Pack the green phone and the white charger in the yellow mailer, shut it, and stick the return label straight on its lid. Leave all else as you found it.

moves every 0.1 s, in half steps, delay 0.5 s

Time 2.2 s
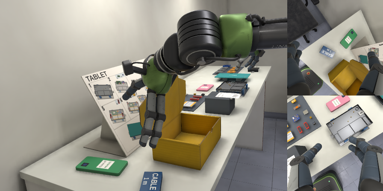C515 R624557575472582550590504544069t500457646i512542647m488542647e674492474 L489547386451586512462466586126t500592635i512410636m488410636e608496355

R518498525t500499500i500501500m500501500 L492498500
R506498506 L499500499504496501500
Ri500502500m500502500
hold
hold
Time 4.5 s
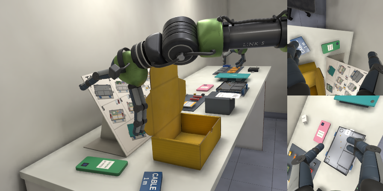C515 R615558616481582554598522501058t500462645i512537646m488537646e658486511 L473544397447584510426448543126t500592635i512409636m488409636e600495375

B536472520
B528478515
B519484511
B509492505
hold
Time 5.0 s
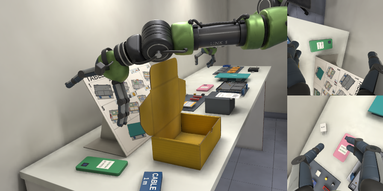C515 R580558642476582551597522511058t500462645i512537646m488537646e634487540 L461544409447584504422449535126t500592635i512409636m488409636e590495400

hold
hold
hold
hold
hold
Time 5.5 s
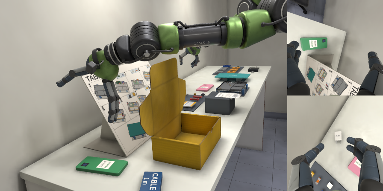C515 R564559653473582550596522515058t500462645i512537646m488537646e626487549 L456544415446584502420449532126t500592635i512409636m488409636e587495408

hold
hold
hold
hold
hold
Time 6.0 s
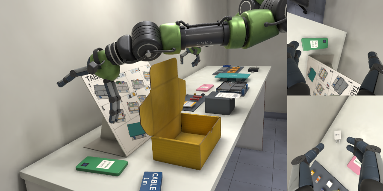C515 R565558652473582550596522515058t500462645i512537646m488537646e626486550 L456545414447584502420449532126t500592635i512409636m488409636e586495408

hold
L500498500
hold
R503496498e501512497 Le500510500
Re503522493 Le500518500
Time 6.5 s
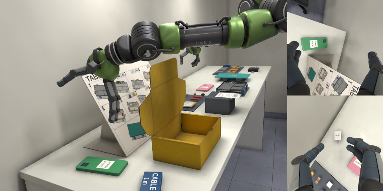C515 R565558651473582551596522515058t500462645i512537646m488537646e626487550 L457544414446584502421449532126t500592635i512409636m488409636e586495408

Re502530492 Le500526500
R501496497e502532492 Le500528500
Re502536492 Le500532500
Re503542491 L502498499e500536500
Re503546491 Le500542500
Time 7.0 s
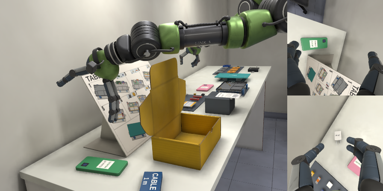C515 R565558652473582551596522515058t500462645i512537646m488537646e626488549 L456544414446584502421449532126t500592635i512409636m488409636e587497408

Re502548492 Le498544501
Re503550493 Le497546499
Re501550494 Le496548501
Re501552494 Le494548499
Re501552497 Le493548500
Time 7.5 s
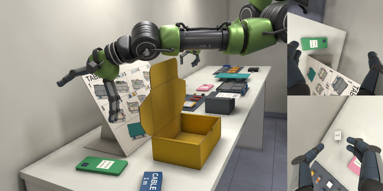C515 R565558652473582550596522515058t500462645i512537646m488537646e627497547 L456544414446584502420449532126t500592635i512409636m488409636e587504408

Re501550497 L501498497e493548500
Re500550500 Le490548500
Re498550501 Le490548500
Re499550503 Le488548501
Re498548504 Le487548499
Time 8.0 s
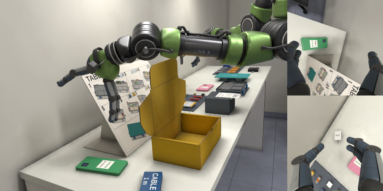C515 R565558652473582551596522515058t500462645i512537646m488537646e627508545 L457544414446584502420449532126t500592635i512409636m488409636e587515408

Re498548504 Le486548500
Re497548507 L502500499e486548500
Re497548507 Le483548500
R502498499e497542507 Le486542500
Re497534507 Le486534500
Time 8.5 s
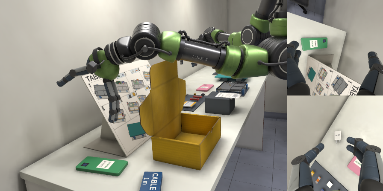C515 R565558652473582550596522515058t500462645i512537646m488537646e627520545 L457544414446584502420449532126t500592635i512409636m488409636e585526408

R502500499e497526507 Le488526501
Re498522504 Le490522500
hold
Re498512504 L501502497e494512499
hold
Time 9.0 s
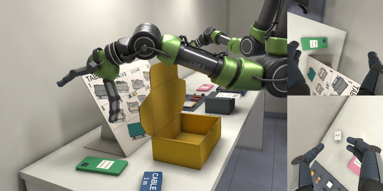C515 R565558652473582551596522515058t500462645i512537646m488537646e627530546 L456544414446584502420449532126t500592635i512409636m488409636e582536408

hold
hold
hold
R495530506 L503500498
R484562516499500496500
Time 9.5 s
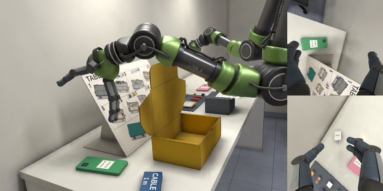C515 R565558652473582551596522515058t500462645i512537646m488537646e627533547 L456544414446584502421449532126t500592635i512409636m488409636e580540408

R476592526494502485500
R470600530491506472500
R470592528486508466500
R476572521487508467500
R486540512493506478500
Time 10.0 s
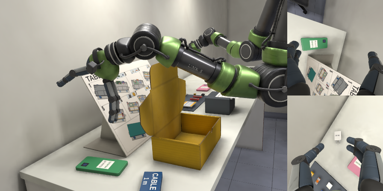C515 R563565653474583550597521515058t500462645i512537646m488537646e626533548 L457544414446584502420449532126t500592635i512409636m488409636e580540408

hold
hold
hold
hold
R500516510
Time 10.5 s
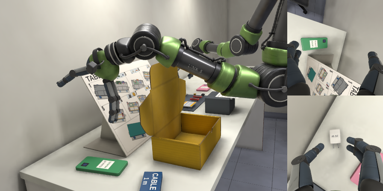C515 R558582659494590544600501510058t500462645i512537646m488537646e617526558 L456544414446584502420449532126t500592635i512409636m488409636e580540408

R499534523
R499544530
R499544527
R501538519 L502498499
R501528512
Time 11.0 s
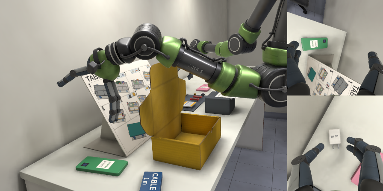C515 R558584660496590544600501509058t500462645i512537646m488537646e617525559 L457544414446584502420449532126t500592635i512409636m488409636e580540408

R501514504
hold
hold
hold
hold
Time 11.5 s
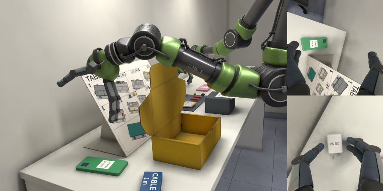C515 R558593665496590544600501509058t500462645i512537646m488537646e614519567 L457544414446584502420449532126t500592635i512409636m488409636e580540408

Rt500504500i500496500m500496500
Rt500505500i500495500m500495500
R501500497500500500500
Rt500505500i500495500m500495500
Rt500505500i500495500
Rt500505500m500495500
Rt500505500i500495500
Rt500505500i500495500
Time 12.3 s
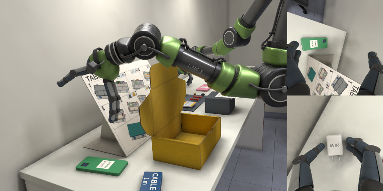C515 R558593665496590544600500509051t500466645i512533646m488535646e613518567 L457544414446584502420449532126t500592635i512409636m488409636e580540408

Rt500505500m500495500
Rt500499500i500501500
Rt500503499i500497499m500498500
Rt500509497i500491498m500494499
Rt500516495i500486497m500490498
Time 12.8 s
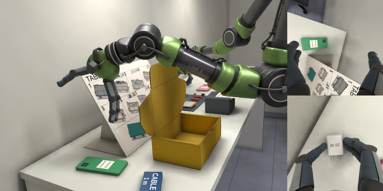C515 R558593665496590544600500509042t500472645i512528646m488533646e613518568 L457544414446584502420449532126t500592635i512409636m488409636e580540408

Rt500516495m500489498
R502494499i500484496 L502502499
R502476499 L504518502
R501452494501496502500t500512497i500485497m500492499 L505534504
R502436472503484508500t500509497i500488497m500494499 L507530503502500499500
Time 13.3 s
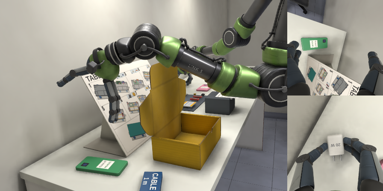C515 R558593665496590544600500509037t500475645i512528646m488530646e613518568 L457544414446584502420449532126t500592635i512409636m488409636e580540408

R504432442505472511500 L504516499
R504444407506464513500t500511497i500487497
R503456387506462508500t500512496i500486496m500493498
R502468375503464505500t500514496i500485496m500491498
R500474372504468502500t500515495i500484495
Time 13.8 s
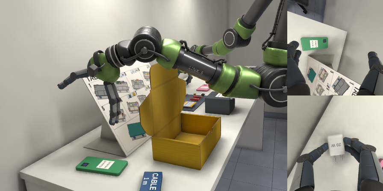C515 R558587664493590544599501512035t500476645i512527647m488529646e615521564 L457549415447585502420449532126t500592635i512409636m488409636e582540408

R500478372503470501500
R497480371502470499500
R498480373501470497500
R498480370502470496500
R498482370502470496500
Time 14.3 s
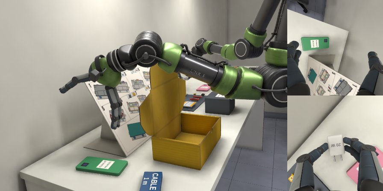C515 R558578643477587543593506536035t500476645i512527647m488529646e624534545 L457549415447585503420449532126t500592635i512409636m488409636e582540408

R500482372502470496500
R498480373499468496500
R498480373499468496500
R498480373498468494500
R499480375498468494500
